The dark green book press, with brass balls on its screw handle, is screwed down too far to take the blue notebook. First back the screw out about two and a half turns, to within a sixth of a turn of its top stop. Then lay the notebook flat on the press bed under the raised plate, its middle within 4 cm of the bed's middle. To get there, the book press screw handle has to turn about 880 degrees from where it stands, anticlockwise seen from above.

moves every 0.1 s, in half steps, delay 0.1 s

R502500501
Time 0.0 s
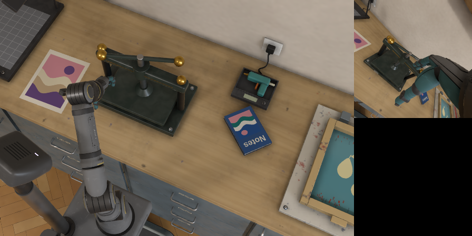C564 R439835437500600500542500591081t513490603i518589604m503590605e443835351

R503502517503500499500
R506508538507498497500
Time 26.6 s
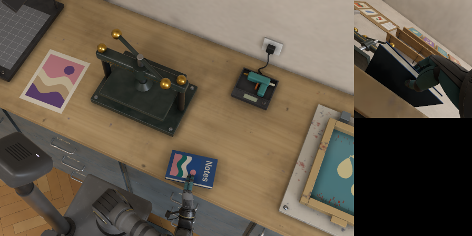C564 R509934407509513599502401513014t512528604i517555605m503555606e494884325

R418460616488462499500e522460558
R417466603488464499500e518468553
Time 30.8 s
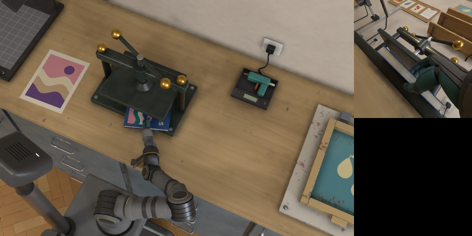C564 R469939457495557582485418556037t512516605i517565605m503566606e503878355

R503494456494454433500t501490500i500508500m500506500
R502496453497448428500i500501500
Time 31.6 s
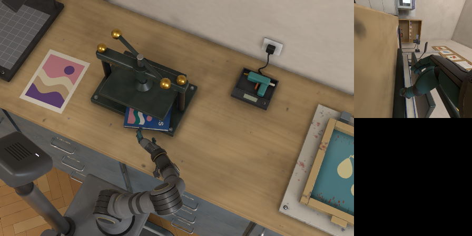C564 R469938446498553585410461522053t513507605i517572606m503572606e491857357

R501504503526460436500
R501504503521466447500e492492509
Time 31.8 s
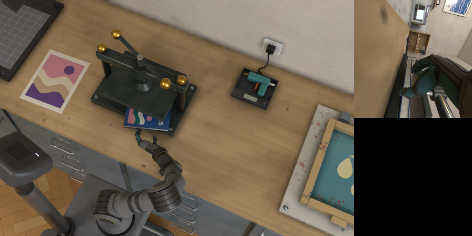C564 R469938446497547588403479508053t513507605i517572606m503572606e490856359

R502502501513478466500
R502502501
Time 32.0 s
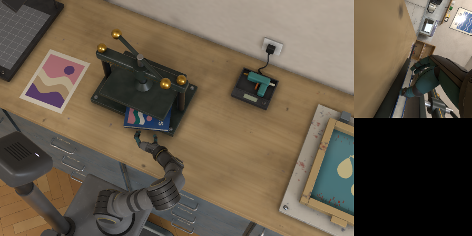C564 R469939447496543590400490500053t513507605i517572606m503572606e490856359

hold
hold
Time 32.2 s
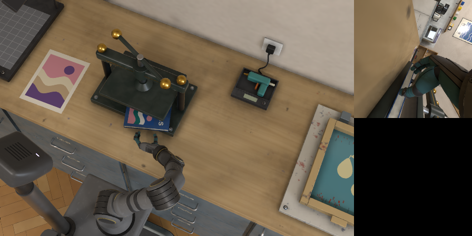C564 R469939447495543590400493498053t513507605i517572606m503572606e490856359

hold
R505498518500504500500
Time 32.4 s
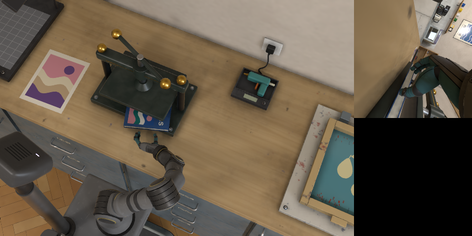C564 R469939447495543590400493498053t513507605i517572606m503572606e490856359

R506498538500508500500
R494500556500508500500
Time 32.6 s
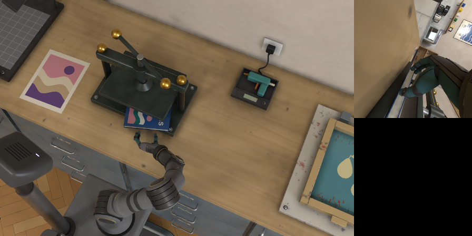C564 R470938449497543590400493500053t513507605i517572606m503572606e490856360

R474500564500508500500
R459500569500508500500
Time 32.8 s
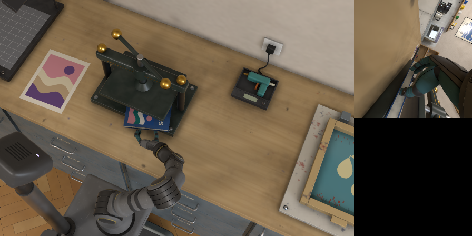C564 R469939452498543590400493501053t513506605i517572606m503572606e491858362

R451500571
R446500570500506500500
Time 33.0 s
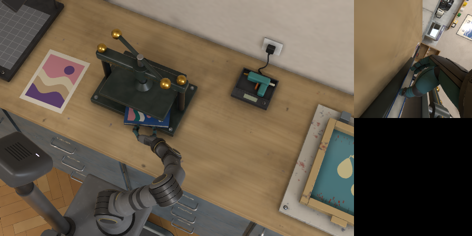C564 R466939458500542591400493503053t513506605i517572606m503572606e493859365

R445500569500506500500e522534536
R446500567500508500500m500499500e523540537
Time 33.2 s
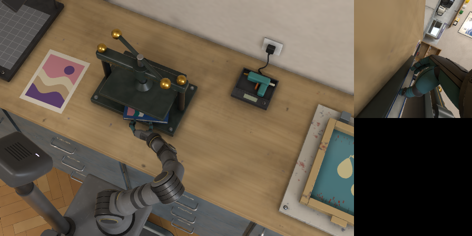C564 R462939464501542591400494505053t513506605i517572606m503572606e494862369

R446498567t500505500i500497500m500498500e522542539
R444498566500506500500t500501500i500500499m500500499
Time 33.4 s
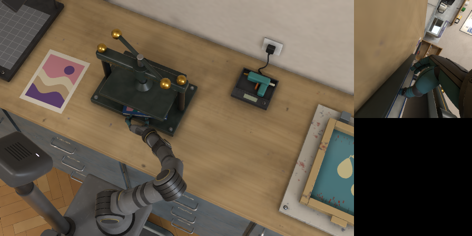C564 R457939470504542590400494507052t513507605i517571606m503571606e496865371

R444498566500506500500i500501500
R446500563500506500500
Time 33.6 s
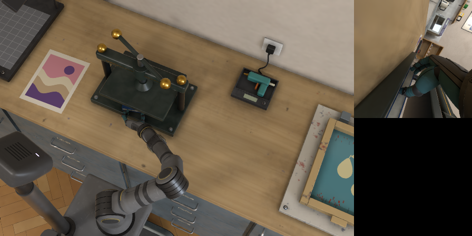C564 R453939474505542590401493508050t513508605i517570605m503571605e498869375

R456500552500506500500t499499499
R485498516500502500500
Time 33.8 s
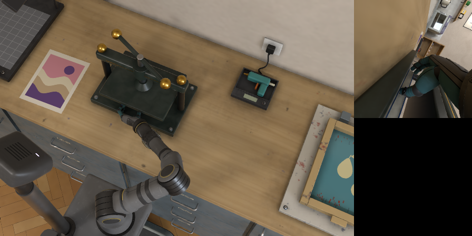C564 R449939479506542590401494510052t513508605i518572605m503572605e498872379

R517498475500498500500
R545496439500496500500t500499500
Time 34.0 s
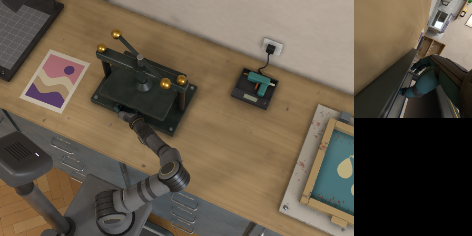C564 R448938480507542590401494511052t512507604i518572606m503572605e498872379

R561496418500494500500
R569498411500492500500t500500501
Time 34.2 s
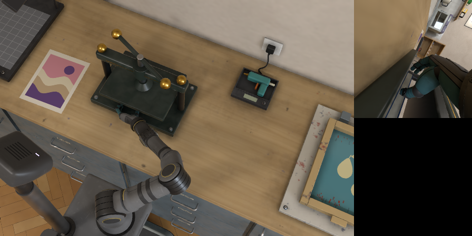C564 R452938476506542591401494510053t512507604i518572606m503572605e498869373

R569498407499490502500
R570494402499490502500
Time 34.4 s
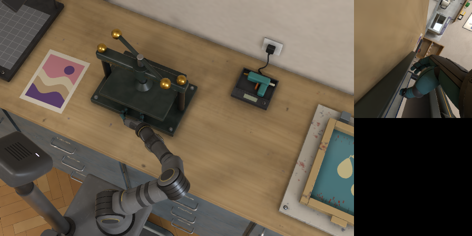C564 R458938467504542591400494507053t512507605i518572606m503572605e496864368

R569484399499490502500e459442439
R565460406499492502500e443434441
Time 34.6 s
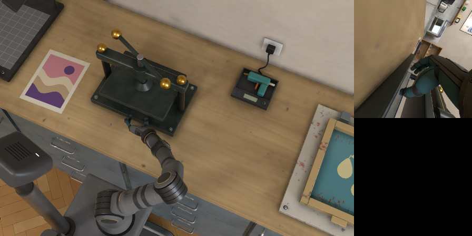C564 R464937459502542591400493505053t512507605i518572606m503572605e493859363

R558438416498492499500e426426449
R544428433498494499500
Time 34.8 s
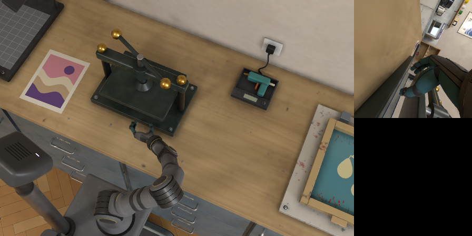C564 R467934454500542591400493503053t512507605i518572606m503572605e488854359

R533430447498494499500
R519452467499496502500
